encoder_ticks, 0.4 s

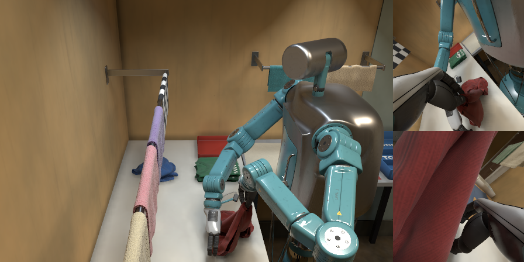R joints 52 -4 -79 65 60 -44 -22, 400 170 37, 1 7 -100, 13 99 7, 56, tips 15 11 124, 21 82 125, 4 82 125. L joints 34 66 -35 141 85 -68 -18, 294 176 232, 0 0 -100, -18 98 0, 0, tips 15 -43 122, 20 -57 125, 5 -55 123. Torso joints 357. Base. Camera 467 1136 986, 0 -89 -45, -100 0 0
2644,2008,1146,2793,2731,1548,1803,56,15,11,124,21,82,125,4,82,125,2432,2802,1654,3657,3019,1271,1840,0,15,-43,122,20,-57,125,5,-55,123,357,0,0,2048

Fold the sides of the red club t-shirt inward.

2672,1990,1092,2767,2758,1551,1809,56,15,11,124,21,83,125,4,82,125,2434,2803,1655,3659,3020,1270,1841,0,18,-60,115,20,-44,120,5,-51,122,356,0,0,2048
